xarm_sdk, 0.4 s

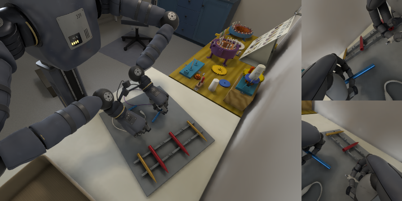R 470 -109 41, 12 24 -96, 99 -11 10, 0, tips 18 38 105, 19 55 108, 6 45 63, -10 43 56, -22 42 51. L 509 21 28, 35 3 -94, -91 25 -33, 0, tips 18 -37 105, 19 -54 108, 7 -45 63, -10 -43 56, -22 -42 51. Base. Camera 607 -390 603, -24 60 -76, 89 44 7
right.set_servo_cartesian([470.1, -108.8, 41.3, 174.2, -14.6, 85.2])
right.set_gripper_position(0)
right.move_thumb(17.6, 37.6, 104.8)
right.move_index(19.0, 54.8, 107.6)
right.move_middle(6.3, 45.1, 62.9)
right.move_ring(-10.4, 42.6, 56.1)
right.move_little(-21.7, 41.7, 51.1)
left.set_servo_cartesian([509.0, 21.0, 27.5, -160.5, 6.6, -103.3])
left.set_gripper_position(0)
left.move_thumb(18.2, -36.9, 105.5)
left.move_index(18.9, -54.0, 107.8)
left.move_middle(6.5, -44.7, 62.9)
left.move_ring(-10.0, -43.5, 55.6)
left.move_little(-22.0, -42.1, 50.7)
base.move(0.0, 0.0, 0.0)

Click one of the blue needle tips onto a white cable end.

right.set_servo_cartesian([482.0, -83.3, 11.5, 182.3, -18.9, 73.9])
right.move_thumb(19.5, 57.6, 91.8)
right.move_index(23.9, 32.9, 89.5)
right.move_middle(6.3, 44.4, 62.8)
right.move_ring(-10.7, 42.9, 55.7)
right.move_little(-21.2, 41.7, 51.1)
left.set_servo_cartesian([509.1, 21.0, 27.8, -160.5, 6.5, -103.2])
left.set_gripper_position(4)
left.move_thumb(21.1, -58.3, 90.9)
left.move_index(23.7, -32.9, 91.4)
left.move_middle(6.6, -44.8, 62.8)
left.move_ring(-10.1, -43.7, 55.4)
left.move_little(-21.6, -42.1, 50.7)
